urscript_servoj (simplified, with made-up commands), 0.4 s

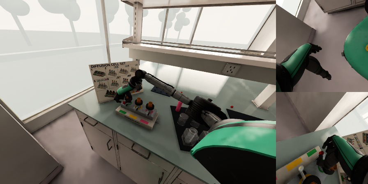R joints 59 51 -45 86 89 -73 -38, 556 -229 948, 0 1 -100, 48 88 1, 13, tips 18 26 107, 17 66 108, 6 44 70, -10 40 62, -22 40 55. L joints -25 10 1 61 3 -1 -4, 131 312 419, -13 16 -98, -99 7 14, 96, tips 15 12 123, 21 -106 124, 4 -106 125, -13 -107 122, -28 -104 102. Torso joints 265. Base. Head -32 28. Camera 123 -48 1339, 70 -47 -54, -53 -85 5
right: servoj([1.0358, 0.8840, -0.7802, 1.5014, 1.5590, -1.2783, -0.6709])
right: rq_move(219)
right: set_thumb([0.018, 0.026, 0.107])
right: set_index([0.017, 0.066, 0.108])
right: set_middle([0.006, 0.044, 0.070])
right: set_ring([-0.010, 0.040, 0.062])
right: set_little([-0.022, 0.040, 0.055])
left: servoj([-0.4427, 0.1659, 0.0097, 1.0664, 0.0607, -0.0148, -0.0716])
left: rq_move(0)
left: set_thumb([0.015, 0.012, 0.123])
left: set_index([0.021, -0.106, 0.124])
left: set_middle([0.004, -0.106, 0.125])
left: set_ring([-0.013, -0.107, 0.122])
left: set_little([-0.028, -0.104, 0.102])
set_torso([0.265])
set_base([0.000, 0.000, 0.0000])
set_head([-0.5578, 0.4897])

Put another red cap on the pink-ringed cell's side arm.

right: servoj([1.0646, 0.8832, -0.7740, 1.4996, 1.5668, -1.3187, -0.6535])
right: rq_move(225)
right: set_thumb([0.017, 0.028, 0.106])
right: set_middle([0.006, 0.044, 0.074])
right: set_ring([-0.010, 0.040, 0.066])
right: set_little([-0.021, 0.038, 0.058])
set_base([0.000, 0.000, -0.0001])
